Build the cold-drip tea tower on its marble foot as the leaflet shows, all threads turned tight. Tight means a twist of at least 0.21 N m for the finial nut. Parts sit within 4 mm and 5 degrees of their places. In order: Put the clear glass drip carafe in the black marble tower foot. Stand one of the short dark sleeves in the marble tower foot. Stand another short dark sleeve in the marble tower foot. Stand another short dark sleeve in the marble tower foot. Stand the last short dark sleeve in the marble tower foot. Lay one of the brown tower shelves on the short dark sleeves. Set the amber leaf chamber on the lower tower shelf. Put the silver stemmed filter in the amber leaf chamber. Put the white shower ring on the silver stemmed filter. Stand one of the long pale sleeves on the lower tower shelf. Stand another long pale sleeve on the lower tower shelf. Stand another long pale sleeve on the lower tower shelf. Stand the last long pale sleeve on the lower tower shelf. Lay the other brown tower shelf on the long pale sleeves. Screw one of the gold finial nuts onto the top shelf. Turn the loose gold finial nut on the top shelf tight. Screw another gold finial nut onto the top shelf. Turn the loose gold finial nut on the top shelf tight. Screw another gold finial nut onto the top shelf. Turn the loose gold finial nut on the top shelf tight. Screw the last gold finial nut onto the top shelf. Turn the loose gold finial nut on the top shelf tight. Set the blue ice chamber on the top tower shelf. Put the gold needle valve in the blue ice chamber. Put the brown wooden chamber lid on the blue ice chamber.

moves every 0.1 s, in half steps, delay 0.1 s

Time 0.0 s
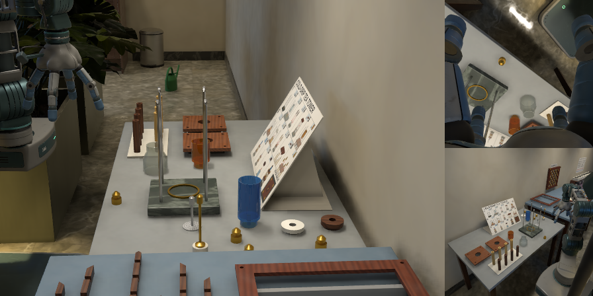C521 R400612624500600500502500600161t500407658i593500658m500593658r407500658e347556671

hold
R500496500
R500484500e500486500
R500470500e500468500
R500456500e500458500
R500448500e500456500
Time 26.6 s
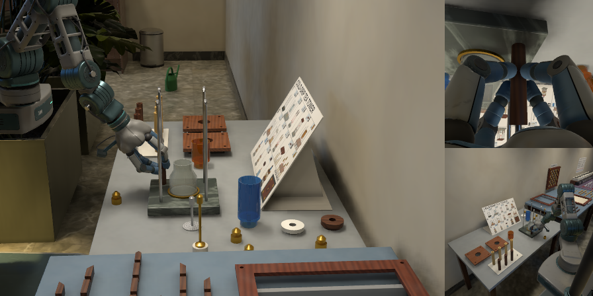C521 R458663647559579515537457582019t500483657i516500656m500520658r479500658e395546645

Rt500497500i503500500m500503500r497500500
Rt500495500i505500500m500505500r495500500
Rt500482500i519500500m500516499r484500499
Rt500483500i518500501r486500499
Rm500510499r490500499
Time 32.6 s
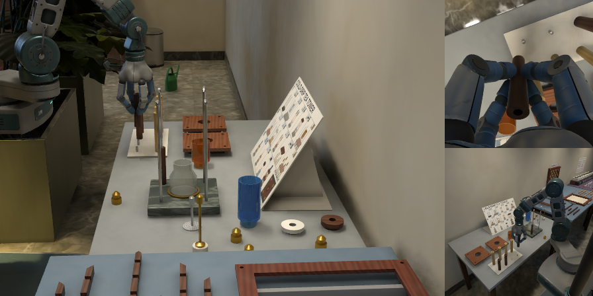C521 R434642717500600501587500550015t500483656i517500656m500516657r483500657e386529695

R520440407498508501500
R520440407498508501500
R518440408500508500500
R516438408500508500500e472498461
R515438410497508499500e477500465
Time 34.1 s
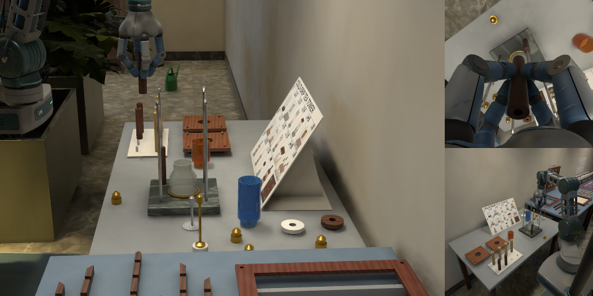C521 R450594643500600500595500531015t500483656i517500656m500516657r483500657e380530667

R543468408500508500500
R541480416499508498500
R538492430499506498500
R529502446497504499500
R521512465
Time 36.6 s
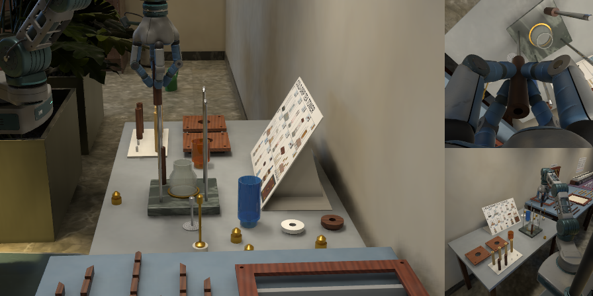C521 R462595617500600500597500523015t500482657i517500656m500516657r483500657e402545653

R500506500
hold
R500500500
hold
hold
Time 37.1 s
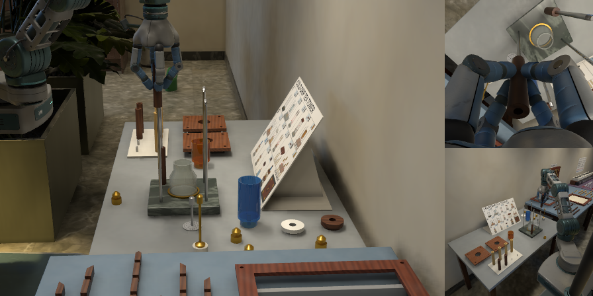C521 R462596617500600500597500523015t500482657i517500656m500516657r483500657e401545653

R498514501499500498500t500506497i492500496m501489494r511500494
R498530501497500495500i493500497m501490495r510500495
R497540502492500486500t500505497i494500497m501490495r509500495
R495542503487500478500t500506497i493500497m501489495r510500495
R493546504483500471500i492500496m501488494r511500494
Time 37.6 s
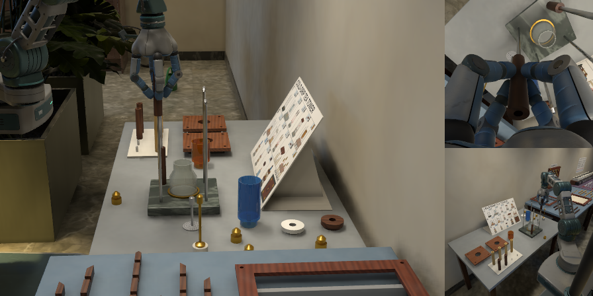C521 R462603617506600496597495524016t500482656i517500656m500517657r482500657e396541655

R495550503480500470500t500507497i491500496m501487494r512500494
R495552503480500470500m501488493
R495552503482500469500i492500497m501488494
R495552503481500467500t500506498m501487494
R493552504482500469500m501487493
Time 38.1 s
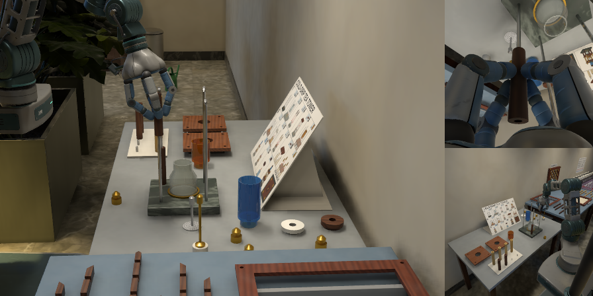C521 R461616618533592480592473526016t500482656i517500656m500517657r482500657e380532660

R495548503483500471500m501487493
R495546503485500474500i492501497m501486493
R495550503490500483500t500505498m501486492r513501493
R497560502494500490500i493501497m501485492r514501493
R498580501
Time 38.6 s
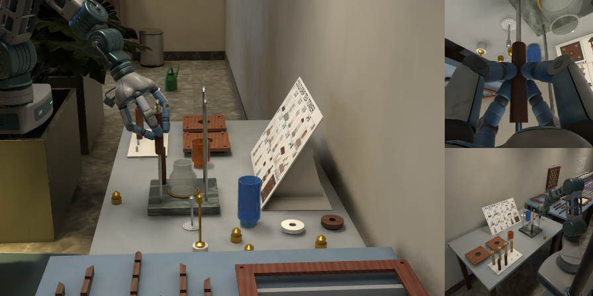C521 R461629618552580469585457531018t500483656i517500656m500519658r480500658e376531661

R498594501
R500600500i493501497m501484492r515501493
R498596501i493502497m501484492r515502493
R498582501t500504498i493502497m501484491r515502492
R498568501i493502497m501484491r515502492
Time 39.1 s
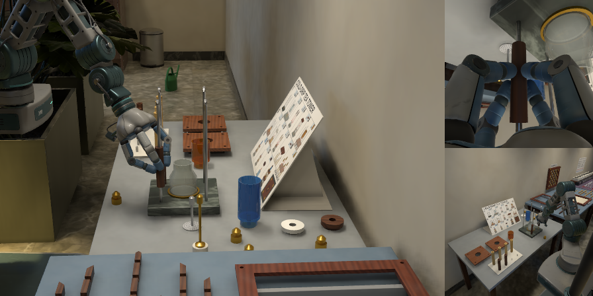C521 R460653618553579468584456531018t500483656i517500656m500520658r480500658e390539656

R498550501i493502497m501484491r515502492
R498534501t500504499i493502497m501484491r515502492
R498518501i493502497r515502492
Ri493502497r515502492
Ri494503498r515503492
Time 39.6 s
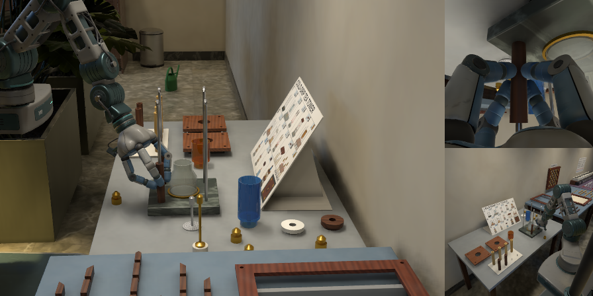C521 R461662618553579468584456531018t500483656i517500656m500519658r480500658e397546653

R498504501i494503498r515503492
Rt500503499i495502498m500487494r512502494
Rt500501500i498501499m500496498r504501498
R498502501t500499500i501500500m500501500r499500500
Rt500497500i503500500m500503500r497500500
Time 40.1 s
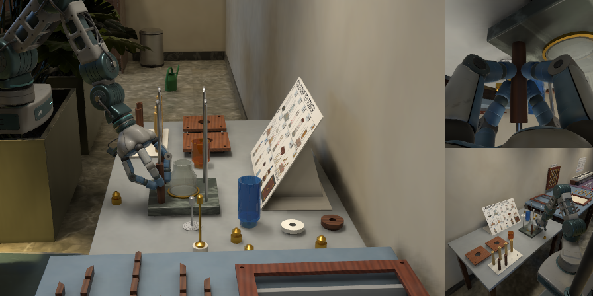C521 R460662618553579468584456531019t500482657i518500656m500520659r479500658e397546653

Rt500495500i505500500m500504500r495500500
Rt500481500i519500500m500517498r483500498
Rt500484501i516500501r485500499
Rm500511499r490500500
R495494503t500496501i506500501m500504500r496500500
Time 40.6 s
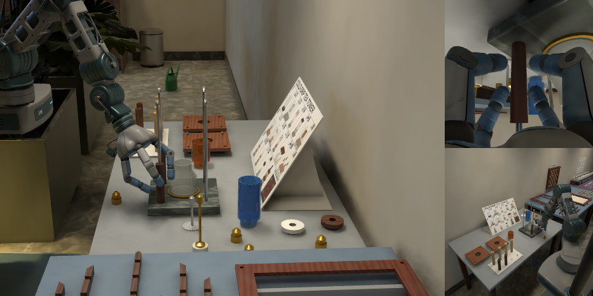C521 R460662618553579468584456531052t500465657i534500657m500535657r465500657e397546653

R485476511
R473458518t500499500
R463444524
R457444530499500503500
R455454538501498506500
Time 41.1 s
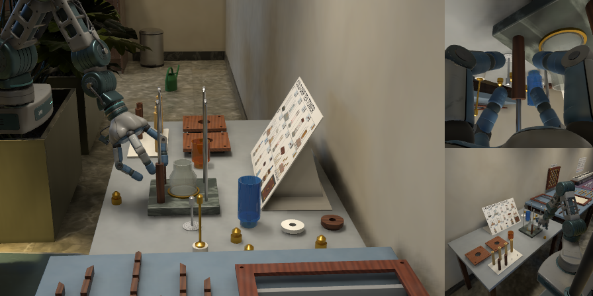C521 R454653622553579468584456531056t500463657i537500658m500537658r463500657e390539656

R452466553503496510500
R448476570504494514500e440470537
R446482587505492516500e438478536
R448486593505494516500e444482535
R456490595505494516500e451488531
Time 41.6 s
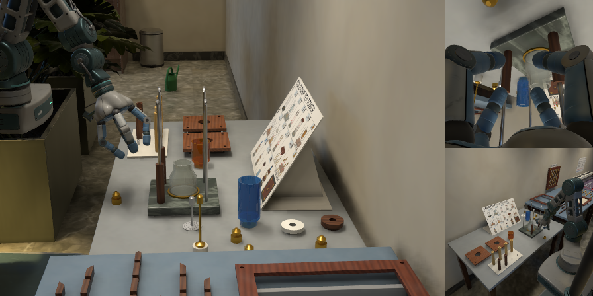C521 R440645640546584472587464534056t500463657i537500658m500537658r462500657e374530666

R465492599505494516500e460492526
R469492601505494516500e469496523
R475494605505492516500e480500521
R481496606506492515500e489504520
R486496608506492515500e495504524
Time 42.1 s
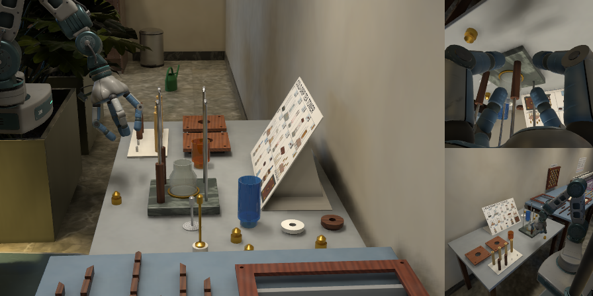C521 R431643666536591478589475539056t500463657i537500658m500537658r462500657e364528673

R492496609506492515500e506504526
R494496610507492517500e520504530
R497498610507492517500e526504533
R501498608506492515500e534504538
R502498607505492513500e536506542
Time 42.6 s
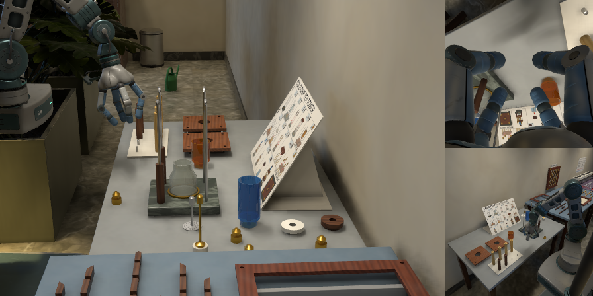C521 R428642695524596485589484544056t500463657i537500658m500537658r462500657e367529680

R502498607506492515500
R501500606508492514500
R503500605507492512500
R504500606507492512500
R504502606508492514500
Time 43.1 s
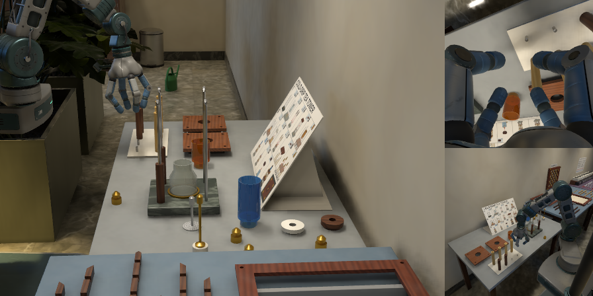C521 R428642724513599492587492549056t500463657i537500658m500537658r462500657e377531692

R501502606508492514500
R501504606507492512500
R501506606509492511500
R500508604508492509500
R498510596506494506500
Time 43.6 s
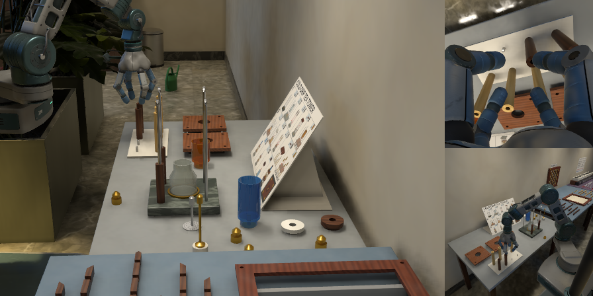C521 R428643753502600498584499555056t500463657i537500658m500537658r462500657e387536708

R496512585502494503500
R495514568500494500500e514526548
R497518546502496499500
R496518525
R498510513
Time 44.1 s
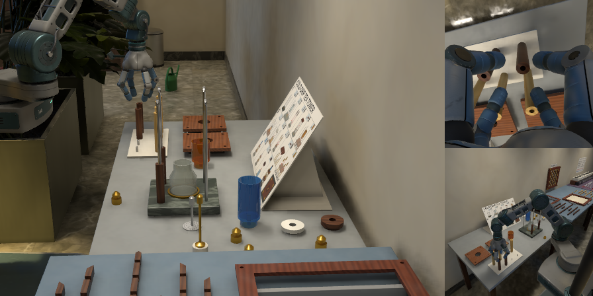C521 R427647771500600500581500559056t500463657i537500658m500537658r462500657e393542721

hold
hold
hold
R502526499t500509500i490500500m500490500r510500500
R502552499t500512500i487500500m500487500r512500500
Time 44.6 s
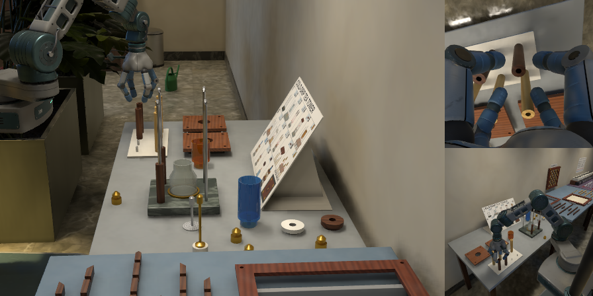C521 R427650772500600500581500559053t500464657i536500658m500536658r464500658e393544723

R502570499t500512500i487500500m500487500r512500500
R499572498t500512500i487500500m500487500r512500500
R499560498t500506500i494500500m500494500r507500500
R500542500t500504498i492500497m500493497r507500497
R500522500t500505500i495500500m500495500r505500500
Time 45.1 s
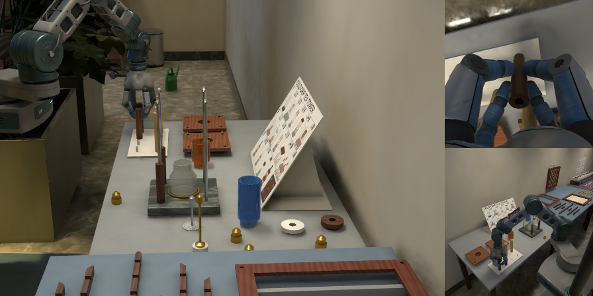C521 R427665772500600500581500559022t500480658i521500658m500520658r479500658e397550728

Rt500504499i493500498m500494498r506500498
Rt500508497i488500494m500488495r512500495
Rt500512493i481500489m500481489r518500490
Rr518500490
hold
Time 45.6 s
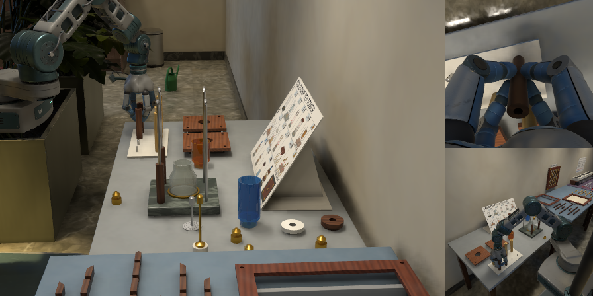C521 R427667772500600500581500559015t500483656i516500657m500517657r482500657e398551729

hold
hold
hold
R500476500
R500450500
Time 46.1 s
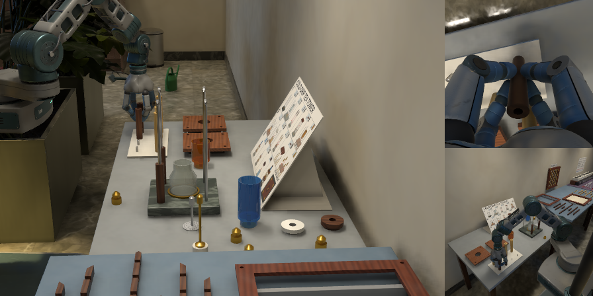C521 R427667772500600500581500559015t500483656i516500657m500517657r482500656e398551729

R500426500
R500410500
R500400500
R500396500e475466466
R500396500e476470467
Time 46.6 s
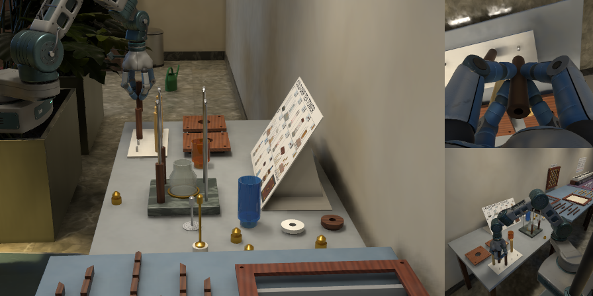C521 R427644772500600501581499559015t500483656i516500657m500517657r482500656e393542722

R500396500e479472473
R500396500e485478479
R501396502
R502398499
R500402500
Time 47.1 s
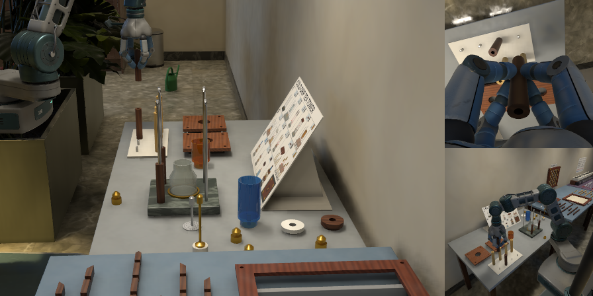C521 R427616772500600501581499559015t500483656i516500657m500517657r482500656e387535714

R501412502
R500426500
R500446500
R501460502
R501478502
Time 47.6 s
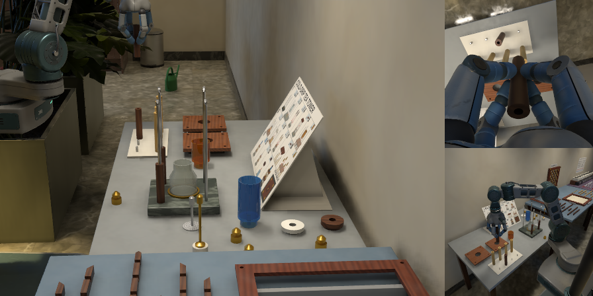C521 R427596772500600500581500559015t500483656i516500657m500517657r482500656e386531713

hold
hold
hold
B500500497
B500500490
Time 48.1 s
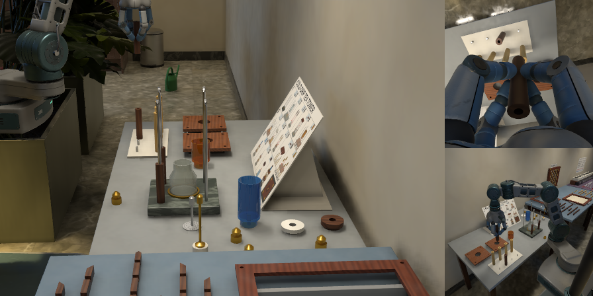C521 R427595772500600500581500559015t500483656i516500657m500517657r482500656e386531713

B500500478
R501500497 B499500466
B499500455
B499500447
R501500497 B499500440
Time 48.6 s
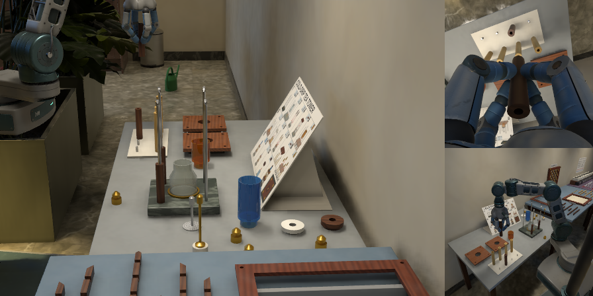C521 R434595758500600500587500549015t500483656i516500657m500517657r482500656e386531706

Rt500510495i483501490r517501490 B498500434
B498500428
B499500425
B499500423
B498500424
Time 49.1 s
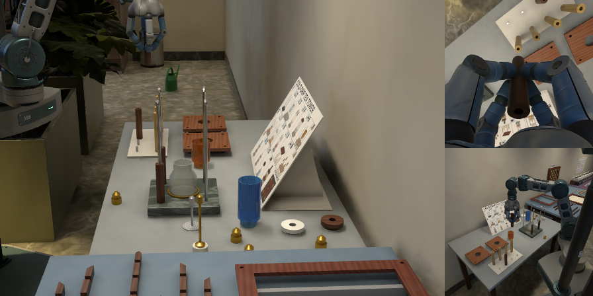C521 R443595725500600500597500524015t500483656i516500656m500517657r483500656e382531688

B498500426
B499500429
B499500434
B499500442
Ri483501491r517501491 B499500451
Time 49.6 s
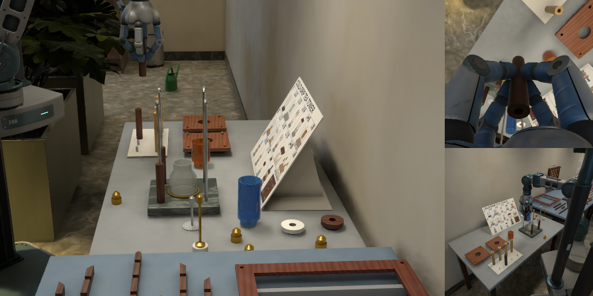C521 R442595688500600500600500495015t500483656i516500656m500517656r483500656e372531668

B499500460
B499500470
R501500502 B499500481
B500500492
R502500503i483501491r517501491 B505500499
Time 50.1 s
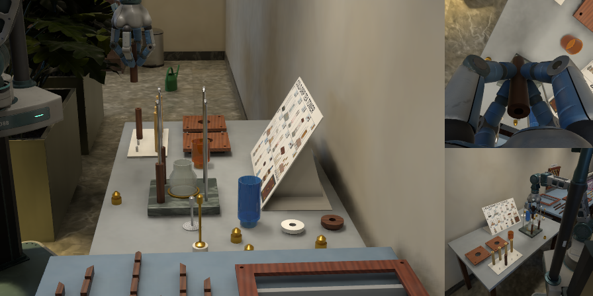C521 R439595675500600500599500485015t500483656i516500657m500517657r483500656e368531663

Ri483501491r517501491 B515500502
Ri483501491r517501491 B526500503
Ri483501491r517501491 B536500504
Ri483501491r517501491 B545500506
R499500498i483501491r517501491 B553500506
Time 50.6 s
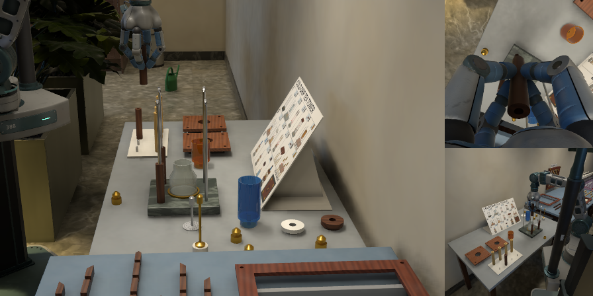C521 R450595665500600500599500486015t500483656i516500657m500517657r483500656e379531652

Ri483501491r517501491 B559501506
Ri483501491r517501491 B562501507
Ri483501491r517501491 B564501506
Ri483501491r517501491 B564500504
Ri483501491r517501491 B562500505
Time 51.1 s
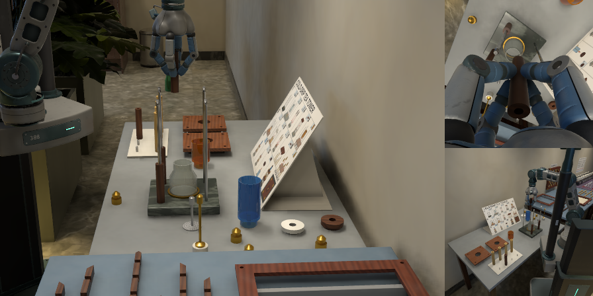C521 R473595646500600500599500488015t500483656i516500657m500517657r483500656e399531634

Ri483501491r517501491 B558500506
Ri483501491m499482490r517501491 B551500506
Ri483502491m499482490r517502491 B543500504
Ri483502491r517502491 B534500503
Ri483502491r517502491 B524500503
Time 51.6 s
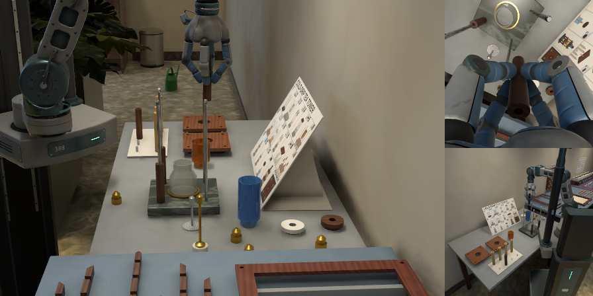C521 R495595627500600500599500490015t500483656i516500657m500517657r483500656e424531612

Ri483502491r517502491 B513500502
Ri483502491r517502491
Ri483502491r517502491
Ri483502491r517502491
Ri483502491r517502491
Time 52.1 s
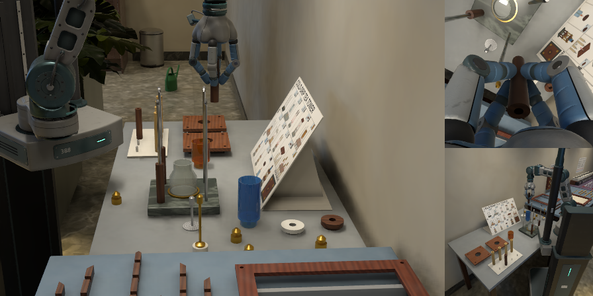C521 R497595626500600500600500490015t500483656i516500657m500517657r483500656e427531610

Ri483502491r517502491
Ri483502491r517502491
Ri483502491r517502491
Ri483502491r517502491
Ri483502491r517502491
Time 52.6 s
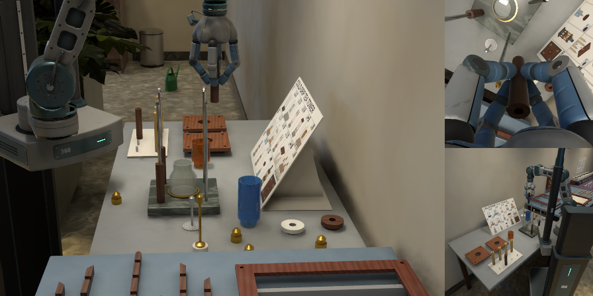C521 R497595626500600500599500490015t500483656i516500657m500517657r483500656e427531610

Ri483502491r517502491
R498496501500502500500i483502491r517502491
R495478507500508500500i483502491r517502491
R490456519500516500500i483502491r517502491
R475444537500526500500i483502491r517502491
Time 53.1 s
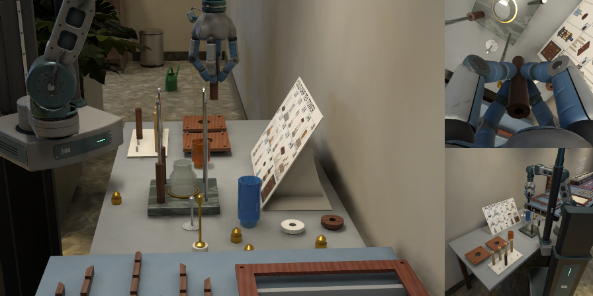C521 R497592627500600500599500486015t500483656i516500657m500517657r483500656e427531610

R461446553500532500500i483502491r517502491e473476521
R458462564500532500500i483502491r517502491e472474532
R468484569499528503500i483502491r517502491e483482535
R488512567499526503500i483502491r517502491e498492536
R503528556500526500500i483502491r517502491
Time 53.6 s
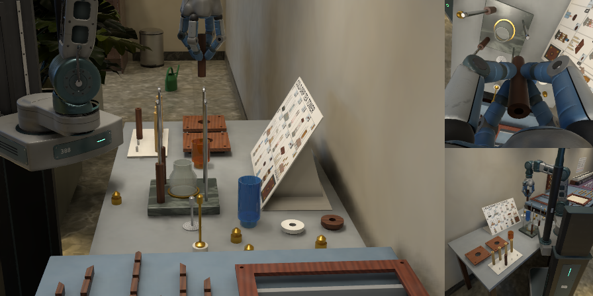C521 R488583644500600500591500458015t500483656i516500657m500517657r483500656e421526618

R509532539500520500500i483502491r517502491
R505530520500512500500i483502491r517502491
R502518508500506500500i483502491r517502491
Rt500509495i483502490m499482489r517502490
Ri483502490m499482489r517502490
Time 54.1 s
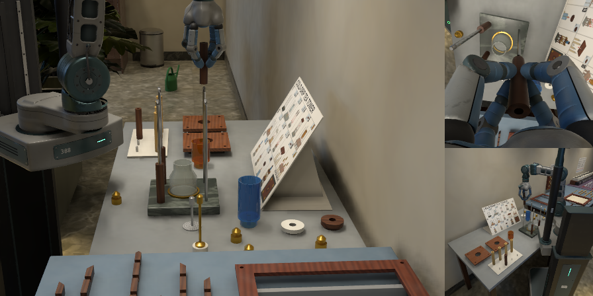C521 R489589650500600500585500448015t500483656i516500657m500517656r483500656e424526620

Ri483502491r517502491
Ri484502491m499482490r517502491
Ri484502491m499482490r517502491
R500502500i484502491m499482490r517502491
R502504499i484502491m499482490r517502491
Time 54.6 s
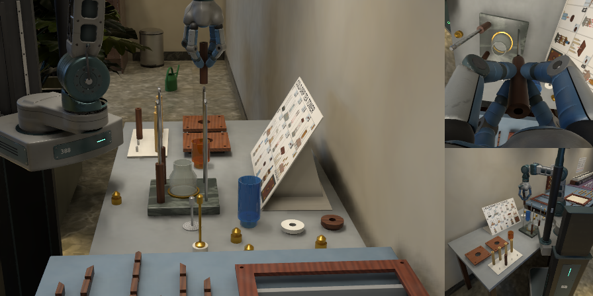C521 R489589650500600500586500448015t500483656i516500656m500516656r483500656e423526620

R502506499i483502491m499482490r517502491
R500510500i483502491m499482490r517502491
R500512500i483502491m499482490r517502491
R500512500i484502491m499482490r517502491
R500510500i484502491m499482490r517502491
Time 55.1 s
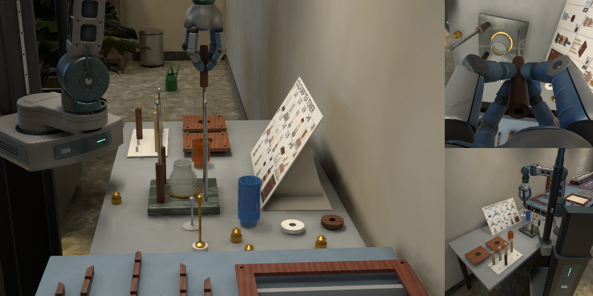C521 R490592650500600500585500448015t500483656i516500656m500516656r483500656e424526620

R498510501i483502491m499482490r517502491
R500510500i483502491m499482490r517502491
R500510500i483502491m499482490r517502491
R500512500i483502491m499482490r517502491
R500512500i483502491m499482490r517502491
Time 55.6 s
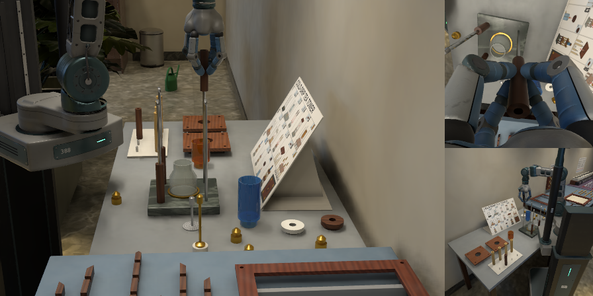C521 R490594650500600500585500448015t500483656i516500656m500516656r483500656e424526620

R500508500i483502491m499482490r517502491
Ri483502491m499482490r517502491
Ri483502491m499482490r517502491
Ri483502491m499482490r517502491
Ri483502491m499482490r517502491
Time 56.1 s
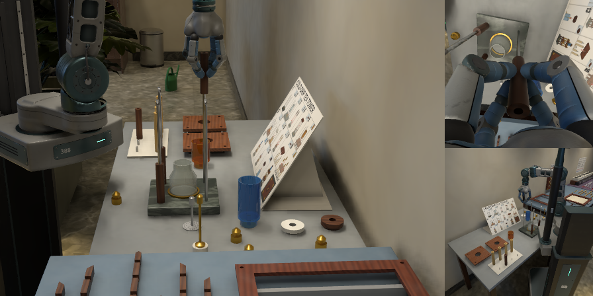C521 R490596650500600500586500448015t500483656i516500656m500516656r483500656e424526620

R499508498t500508496i485502492m499484491r515502492
R497522499497500499500t500507497i487502493m499485492r514502493
R498534504492500498500i488502494m499486493r513502494
R499542505481500495500t500506498i489502494m499487493r512502494
R500546507471500494500i489502495m499488494r512502494
